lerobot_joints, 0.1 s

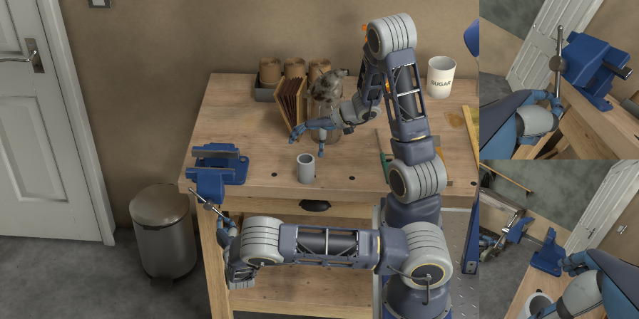R joints 61 23 -4 140 99 56 -133, 499 -367 1010, 37 31 -87, 92 -27 29, 81, tips 13 -8 104, 18 86 105, 3 87 105, -10 87 102. L joints 7 78 26 94 104 55 -90, 689 -180 865, -33 -94 -13, -94 33 5, 0, tips 28 -65 80, 24 -92 102, 4 -34 54, -8 -32 49. Torso joints 577. Camera 385 1241 2328, 15 -75 -64, -99 -14 -6
{"right_j1.pos": 60.8, "right_j2.pos": 22.9, "right_j3.pos": -4.4, "right_j4.pos": 140.5, "right_j5.pos": 99.2, "right_j6.pos": 56.1, "right_j7.pos": -133.4, "right_grip.pos": 100, "right_thumb_x.pos": 12.7, "right_thumb_y.pos": -7.8, "right_thumb_z.pos": 104.0, "right_index_x.pos": 17.7, "right_index_y.pos": 85.9, "right_index_z.pos": 105.1, "right_middle_x.pos": 3.3, "right_middle_y.pos": 87.1, "right_middle_z.pos": 105.3, "right_ring_x.pos": -10.5, "right_ring_y.pos": 87.1, "right_ring_z.pos": 102.3, "left_j1.pos": 7.1, "left_j2.pos": 77.5, "left_j3.pos": 26.1, "left_j4.pos": 94.4, "left_j5.pos": 103.9, "left_j6.pos": 55.5, "left_j7.pos": -89.9, "left_grip.pos": 0, "left_thumb_x.pos": 27.8, "left_thumb_y.pos": -65.5, "left_thumb_z.pos": 79.8, "left_index_x.pos": 23.9, "left_index_y.pos": -91.9, "left_index_z.pos": 102.2, "left_middle_x.pos": 4.4, "left_middle_y.pos": -34.2, "left_middle_z.pos": 53.6, "left_ring_x.pos": -8.2, "left_ring_y.pos": -32.1, "left_ring_z.pos": 49.1, "t1.pos": 577.2}

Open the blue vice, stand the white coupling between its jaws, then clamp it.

{"right_j1.pos": 60.7, "right_j2.pos": 28.0, "right_j3.pos": -4.4, "right_j4.pos": 140.9, "right_j5.pos": 103.0, "right_j6.pos": 57.4, "right_j7.pos": -139.7, "right_grip.pos": 94, "right_thumb_x.pos": 12.6, "right_thumb_y.pos": -3.0, "right_thumb_z.pos": 104.7, "right_index_x.pos": 17.8, "right_index_y.pos": 84.0, "right_index_z.pos": 105.3, "right_middle_x.pos": 3.3, "right_middle_y.pos": 84.6, "right_middle_z.pos": 105.3, "right_ring_x.pos": -10.5, "right_ring_y.pos": 83.8, "right_ring_z.pos": 102.3, "left_j1.pos": 7.0, "left_j2.pos": 77.5, "left_j3.pos": 26.1, "left_j4.pos": 94.4, "left_j5.pos": 103.9, "left_j6.pos": 55.5, "left_j7.pos": -90.1, "left_grip.pos": 0, "left_thumb_x.pos": 27.9, "left_thumb_y.pos": -66.2, "left_thumb_z.pos": 80.2, "left_index_x.pos": 24.2, "left_index_y.pos": -90.2, "left_index_z.pos": 102.7, "left_middle_x.pos": 4.4, "left_middle_y.pos": -34.2, "left_middle_z.pos": 53.5, "left_ring_x.pos": -8.2, "left_ring_y.pos": -32.1, "left_ring_z.pos": 49.1, "t1.pos": 577.2}
